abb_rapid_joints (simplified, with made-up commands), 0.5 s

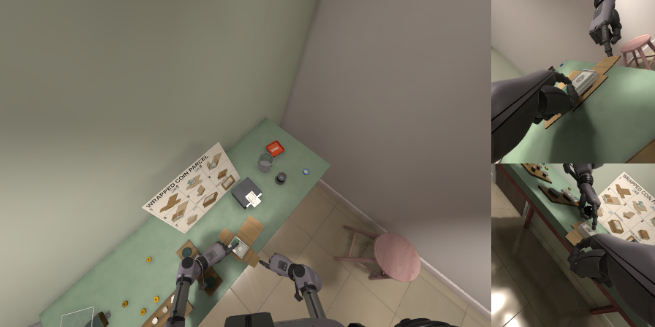R joints -41 -2 95 54 -47 -101, 80 -130 856, 4 9 -99, 45 89 10, 0, tips 33 78 94, 26 109 122, 5 40 64, -11 38 58, -27 36 55. L joints -30 2 85 77 -50 -110, 167 103 859, 18 -31 -93, -47 81 -36, 0, tips 33 -78 94, 27 -118 118, 5 -41 64, -11 -37 59, -27 -36 55. Torso joints 744. Base. Camera 219 -5 1834, 40 -4 -91, -9 -100 0
T_ROB_R: MoveAbsJ [-41.0,-1.6,94.9,54.4,-47.4,-100.6], v10, fine, tool0;
T_ROB_R: g_MoveTo 0.0;
T_ROB_R: Set_thumb [33.0,78.2,94.4];
T_ROB_R: Set_index [26.3,109.0,121.9];
T_ROB_R: Set_middle [5.0,40.2,63.9];
T_ROB_R: Set_ring [-11.2,37.7,58.4];
T_ROB_R: Set_little [-26.9,36.3,54.5];
T_ROB_L: MoveAbsJ [-30.1,2.3,85.5,77.5,-49.6,-110.5], v10, fine, tool0;
T_ROB_L: g_MoveTo 0.0;
T_ROB_L: Set_thumb [32.9,-78.3,94.3];
T_ROB_L: Set_index [27.3,-118.0,117.7];
T_ROB_L: Set_middle [5.0,-40.5,64.2];
T_ROB_L: Set_ring [-11.2,-37.4,58.7];
T_ROB_L: Set_little [-26.8,-35.8,54.7];
Set_torso [744.4];
Set_base [0.0,0.0,0.0];

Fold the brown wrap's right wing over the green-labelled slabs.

T_ROB_R: MoveAbsJ [-40.6,1.7,93.6,67.3,-48.3,-107.4], v150, fine, tool0;
T_ROB_R: Set_thumb [33.1,77.6,94.9];
T_ROB_R: Set_index [26.3,109.8,121.0];
T_ROB_R: Set_middle [5.0,40.2,63.8];
T_ROB_R: Set_ring [-11.1,37.7,58.3];
T_ROB_R: Set_little [-26.6,36.4,54.9];
T_ROB_L: MoveAbsJ [-30.1,1.8,85.6,75.6,-49.2,-109.6], v20, fine, tool0;
T_ROB_L: Set_thumb [33.1,-77.9,94.3];
T_ROB_L: Set_index [26.2,-104.8,123.1];
T_ROB_L: Set_middle [5.0,-40.6,64.2];
T_ROB_L: Set_ring [-11.2,-37.8,59.2];
T_ROB_L: Set_little [-26.5,-35.3,54.9];
Set_base [-0.1,-0.3,0.0];
